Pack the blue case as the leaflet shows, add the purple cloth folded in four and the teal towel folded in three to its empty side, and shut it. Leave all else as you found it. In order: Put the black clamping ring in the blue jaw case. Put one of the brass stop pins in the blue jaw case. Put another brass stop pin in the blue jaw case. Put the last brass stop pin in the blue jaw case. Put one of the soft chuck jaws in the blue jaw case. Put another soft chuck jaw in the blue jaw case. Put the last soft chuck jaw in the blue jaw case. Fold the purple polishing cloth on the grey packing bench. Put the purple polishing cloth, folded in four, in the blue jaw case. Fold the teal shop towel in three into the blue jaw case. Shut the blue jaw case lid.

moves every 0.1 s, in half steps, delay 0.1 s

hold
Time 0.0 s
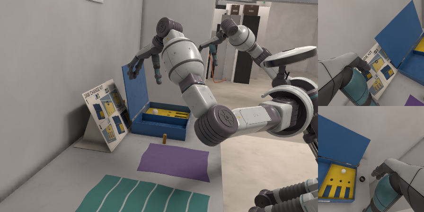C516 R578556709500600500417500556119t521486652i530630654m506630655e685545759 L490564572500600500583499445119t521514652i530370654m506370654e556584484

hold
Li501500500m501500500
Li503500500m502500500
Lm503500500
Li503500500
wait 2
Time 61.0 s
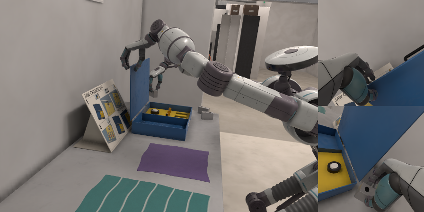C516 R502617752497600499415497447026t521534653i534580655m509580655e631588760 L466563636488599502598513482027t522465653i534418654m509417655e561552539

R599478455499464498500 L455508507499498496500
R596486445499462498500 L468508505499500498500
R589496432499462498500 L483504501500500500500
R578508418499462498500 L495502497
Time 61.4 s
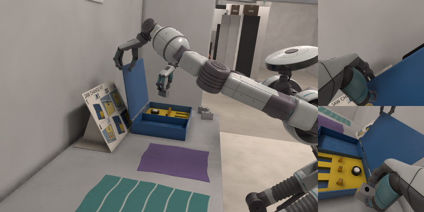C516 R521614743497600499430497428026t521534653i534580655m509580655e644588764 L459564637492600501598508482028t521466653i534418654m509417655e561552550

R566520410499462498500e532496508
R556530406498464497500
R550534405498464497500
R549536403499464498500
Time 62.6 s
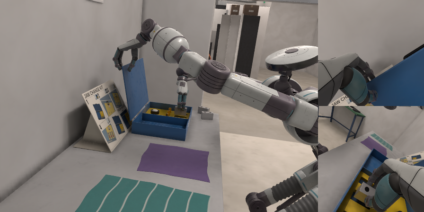C516 R548631698499600497482497402026t521534653i534580655m509580655e651591766 L459564637491600502598509482028t521466653i534418654m509417655e561553550

hold
hold
R504506502500498497500
R505516503502496496500
R504522502502498496500
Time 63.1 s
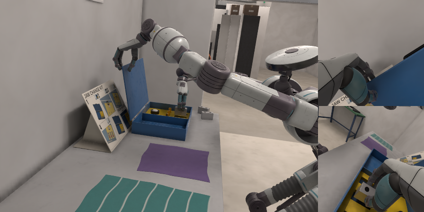C516 R548631698499600497482497402026t521534653i534580655m509580655e651591766 L459564637491600502598509482028t521466653i534418654m509417655e561553550

R502522499
R502522499
R500522500e504496502
R500516500
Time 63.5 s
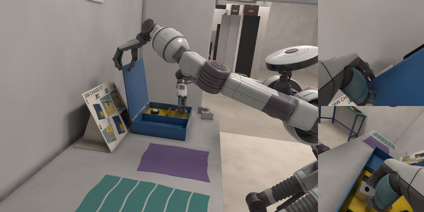C516 R549636698501600497483498401026t521534653i534580655m509580655e651592766 L459564637491600502598509482028t521466653i534418654m509417655e561553550

hold
hold
hold
Rt502524493i498487496m499489496 L500480500t500502500i500498500m500498500
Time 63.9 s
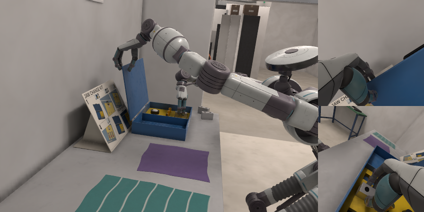C516 R549639698501600497483498401026t521534653i534580655m509580655e651591766 L459564637491600502598509482028t521466653i534418654m509417655e561553550

Rt501508498i499496499m500496499 L502460499t500506500i500494500m500495500
R500496497t500499500i500501500m500501500 L514438486t500509500i500491500m500491500
R500492497 L531438471t500509500i500491500m500491500e509462473
R500474497i500501500 L547458443
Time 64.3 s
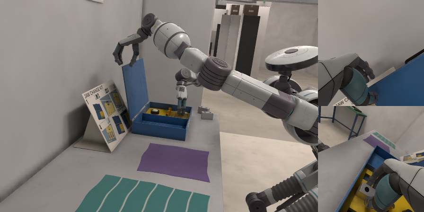C516 R548639698501600497483498401029t521532654i534581655m509581655e651591766 L460556635491600501598509482042t521473653i534411654m509411655e562549552

R499456498t500500499i500501500m500501500 L558492421
R490446500502508499500t500498500i500503500m500503500 L547532405
R480450503502520499500t500497500i500505500m500504500 L529552404e499536382
R471462508503530498500t500498500 L515566409
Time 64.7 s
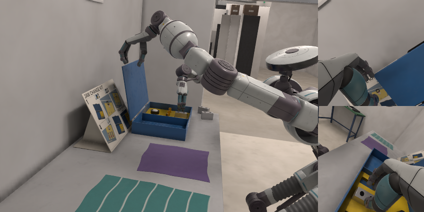C516 R547630698501600498480498402032t521531653i534583655m509583655e650590766 L470555620490599502598510482050t521477653i534407654m509407655e563549531

R467476513503538498500 L512570415
R464482513503540498500i500500499 L510570413
R463484511502542499500t500501500 L508570410e514546410
R462484510503542500500 L508568410e521542410
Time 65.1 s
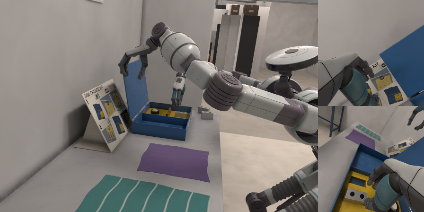C516 R541625700503600499455501411036t521530653i534586655m509585655e649589766 L472569602490600502598510482050t521477653i534407654m509407655e564559510

R462484510504542499500 L509568411e523540416
R463486511504540499500 L510566419
R461484512503540498500 L508556425
R461484512503542498500 L504544443
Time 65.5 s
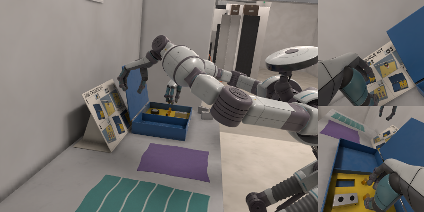C516 R533621702504600500431503427035t521530653i534586654m509585655e648589765 L474582585491600502598509482050t521477653i534407654m509407655e568568493

R463484511504542499500 L503528462
R463486511504542499500 L502514483
R463486511503540500500e481490495
R461486512504540499500
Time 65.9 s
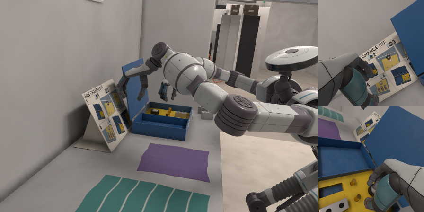C516 R525618705506600501413506451035t521530653i534586654m509585655e644588764 L475588578491600502598509482050t521477653i534407654m509407655e571573485

R463484511504540499500
R471488508504534499500
R478492504503524500500
R488496504503514500500
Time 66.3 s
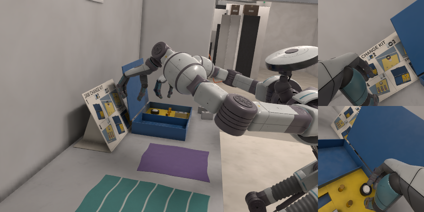C516 R519615707507600501404507474035t521530653i534586654m509585655e639587763 L475588578491600502598509482050t521477653i534407654m509407655e571573485

hold
R500500500500500500500
hold
R500500500
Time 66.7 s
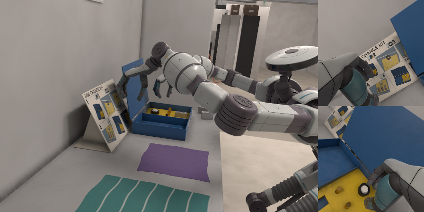C516 R517615707507600501403507478035t521530653i534586654m509585655e637587762 L475588578491600502598509482050t521477653i534407654m509407655e571573485

B497501498
B488504494
B475508488
B461512482
